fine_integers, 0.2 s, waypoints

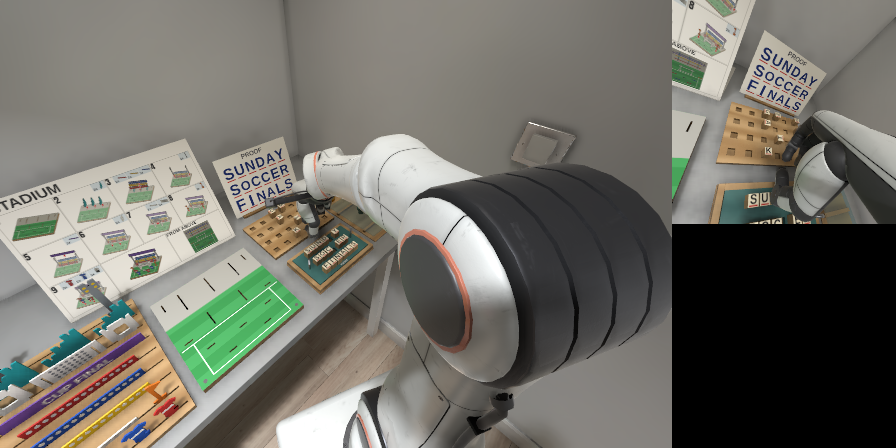R 572 -24 69, -1 0 -100, 100 -8 -1, 5, tips 24 47 155, 26 85 156, 9 62 105, -14 57 93, -31 56 82. Camera 16 125 637, 66 -27 -70, -38 -92 0
57198,-2353,6908,-23055,-21248,95,503,2431,4726,15465,2553,8537,15642,887,6181,10507,-1385,5734,9321,-3054,5630,8156

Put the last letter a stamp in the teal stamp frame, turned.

58656,-1603,7048,-24452,-19742,42,488,2439,4736,15464,2549,8502,15628,873,6219,10579,-1393,5720,9357,-3054,5630,8356
